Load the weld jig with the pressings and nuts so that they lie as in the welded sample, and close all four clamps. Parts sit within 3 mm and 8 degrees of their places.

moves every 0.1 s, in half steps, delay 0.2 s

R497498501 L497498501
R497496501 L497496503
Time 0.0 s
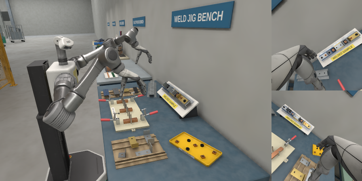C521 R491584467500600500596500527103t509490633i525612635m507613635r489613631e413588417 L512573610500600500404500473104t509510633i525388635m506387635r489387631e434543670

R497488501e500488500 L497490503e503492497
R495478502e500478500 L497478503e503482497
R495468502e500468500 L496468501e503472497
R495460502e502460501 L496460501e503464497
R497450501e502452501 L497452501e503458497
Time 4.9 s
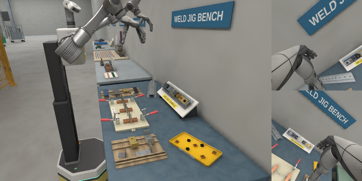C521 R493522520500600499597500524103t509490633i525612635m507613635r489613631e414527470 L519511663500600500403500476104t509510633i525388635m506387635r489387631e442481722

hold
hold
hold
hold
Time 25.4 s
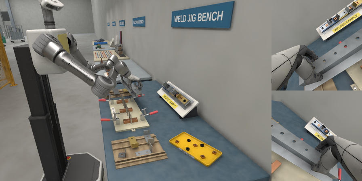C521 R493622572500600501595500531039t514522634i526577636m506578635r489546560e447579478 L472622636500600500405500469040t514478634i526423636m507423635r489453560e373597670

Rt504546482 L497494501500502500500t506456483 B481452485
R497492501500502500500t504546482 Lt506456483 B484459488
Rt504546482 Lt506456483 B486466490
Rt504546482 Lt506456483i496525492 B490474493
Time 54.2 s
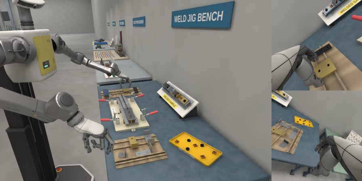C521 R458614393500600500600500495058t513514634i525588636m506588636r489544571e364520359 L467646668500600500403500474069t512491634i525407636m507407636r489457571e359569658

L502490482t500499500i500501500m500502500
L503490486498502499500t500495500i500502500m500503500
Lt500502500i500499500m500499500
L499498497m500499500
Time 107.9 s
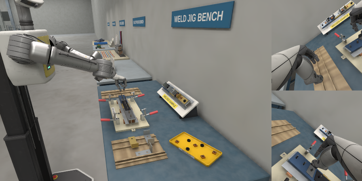C521 R465624590511599504591488540003t516536635i517565636m507547580r489543571e450556490 L432614645500600500405500469050t513482634i526417636m507416636r489456571e325541651

B521447579
L499498497 B520449576
B518451571
R499498497 B516456564
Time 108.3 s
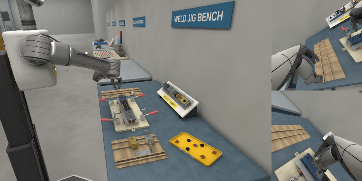C521 R455624597510599506580488559003t516536635i517565636m507547580r489543571e462556496 L410614643500600500414500448050t513482634i526417636m507416636r489456571e304541625

B514462556
B511470545
B507478533
B504487519
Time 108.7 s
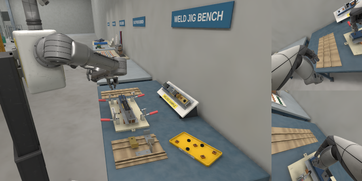C521 R446623600509599508568488573003t516536635i517565636m507547580r489543571e471556503 L393613637500600500425500434050t513482634i526417636m507416636r489456571e291541600

hold
hold
hold
hold
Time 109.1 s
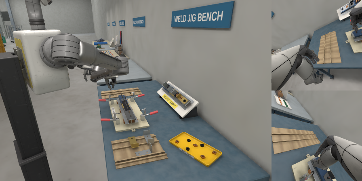C521 R443624601508599508564488576003t516536635i517565636m507547580r489543571e473556506 L389614635500600500428500430050t513482634i526417636m507416636r489456571e288541590

hold
hold
hold
hold
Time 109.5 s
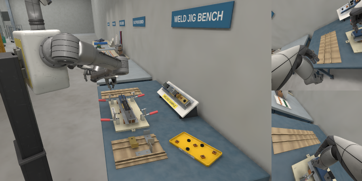C521 R443624601508599508564488576003t516536635i517565636m507547580r489543571e474556506 L389614636500600500428500430050t513482634i526417636m507416636r489456571e288541591

hold
Rt500499500i500502500
Rt499492501i499511502
Rt496476502i499528502
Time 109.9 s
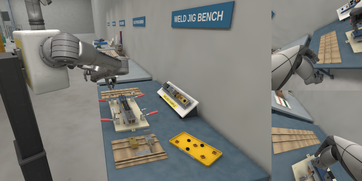C521 R443624601508599508564488576003t516536635i517565636m507547580r489543571e473556506 L389614636500600500428500430050t513482634i526417636m507416636r489456571e288541591

Rt494463500i499539499
Rt494463497i500535496
hold
hold
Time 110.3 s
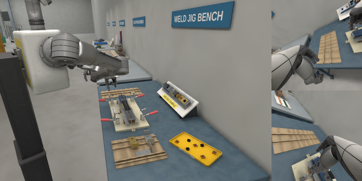C521 R443624601508599508564488576049t511507636i516599637m507547580r489543571e474556506 L389614635500600500428500430050t513482634i526417636m507416636r489456571e288541591

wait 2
Rt500499500
R502498494t500504501i500493502
R512498485t501507501i500490502
R523500472i500491501
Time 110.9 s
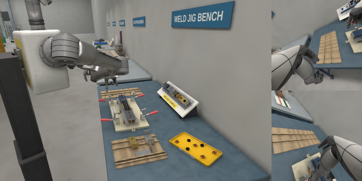C521 R443624601508599508564488576073t509490633i516612634m507547580r489543571e474556506 L389614636500600500428500430050t513482634i526417636m507416636r489456571e288541591

R543502452t500504500
R561504433499500502500t500503500i500497500e566500452
R576506419t500503500i500496500e578496439
R583506413497502501500t500503500i500496500e579494429
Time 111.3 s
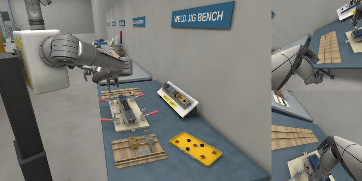C521 R450624594508599509564488576060t510498634i516601635m507547580r489543571e480557501 L389614636500600500428500430050t513482634i526417636m507416636r489456571e288541591

R584506409497502501500t500503500i500496500e576494421
R584508409t500503500i500496499e571492415
R585508407497500501500t500503500i500496498e566492411
R584508409t500503499i500495496e561488409
